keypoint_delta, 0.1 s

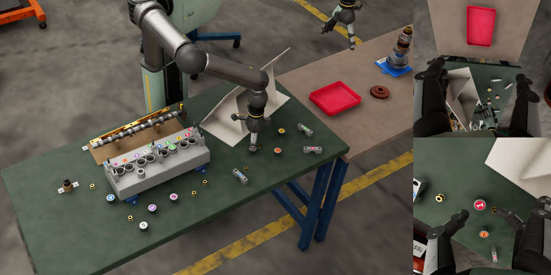R 189 1378 1325, 1 100 1, 14 -1 99, 49, tips 0 -34 145, 23 98 133, 0 33 147, -23 98 133. L 552 1118 1672, 0 100 -1, 53 -1 -85, 126, tips 0 76 145, 23 -74 147, 0 -74 147, -23 -74 147. Base. Camera 1438, 0 72 70, 100 0 0

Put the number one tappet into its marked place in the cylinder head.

R500502500500500495502500504t500500500i500504496m500501500r500504496 L499500499501500501501499501 B500500500
